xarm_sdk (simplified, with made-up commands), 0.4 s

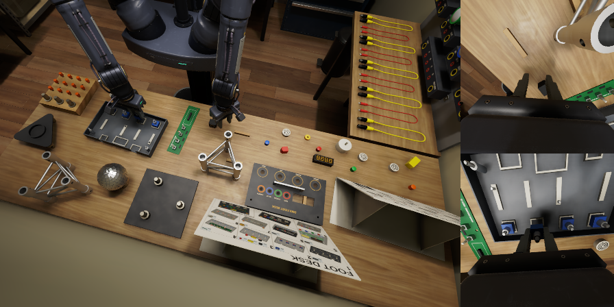R 424 -66 61, -1 0 -100, -6 -100 0, 25. L 368 300 67, 0 0 -100, 77 -64 0, 35. Base. Camera 839 422 858, -39 -7 -92, -25 97 3
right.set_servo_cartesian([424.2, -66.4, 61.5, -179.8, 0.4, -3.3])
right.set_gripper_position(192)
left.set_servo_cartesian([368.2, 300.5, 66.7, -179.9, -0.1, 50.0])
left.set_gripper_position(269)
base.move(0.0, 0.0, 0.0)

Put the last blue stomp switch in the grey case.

right.set_servo_cartesian([423.7, -67.2, 43.6, -179.8, 0.4, -3.4])
right.set_gripper_position(1)
left.set_servo_cartesian([368.2, 300.3, 66.7, -179.9, -0.1, 50.0])
